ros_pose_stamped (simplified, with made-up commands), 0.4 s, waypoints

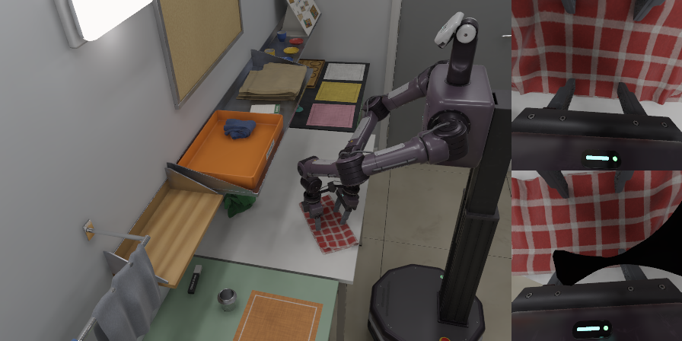R 416 72 26, 27 15 -95, 48 -88 0, 68. L 509 123 23, -6 -3 -100, -49 87 1, 68. Base. Camera 258 1483 1324, 27 -76 -59, -96 -28 -8
right_pose: {position: {x: 0.4162, y: 0.0720, z: 0.0264}, orientation: {x: -0.956, y: -0.247, z: -0.153, w: 0.039}}
right_gripper: {position: 0.0676}
left_pose: {position: {x: 0.5094, y: 0.1230, z: 0.0226}, orientation: {x: 0.252, y: -0.967, z: 0.006, w: 0.034}}
left_gripper: {position: 0.0676}
base: {forward: 0.0000, left: 0.0000, turn_left: 0.000}

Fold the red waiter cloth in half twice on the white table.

right_pose: {position: {x: 0.4158, y: 0.0719, z: 0.0154}, orientation: {x: -0.956, y: -0.247, z: -0.153, w: 0.040}}
left_pose: {position: {x: 0.5085, y: 0.1230, z: 0.0123}, orientation: {x: 0.252, y: -0.967, z: 0.006, w: 0.033}}
base: {forward: 0.0001, left: 0.0000, turn_left: 0.000}
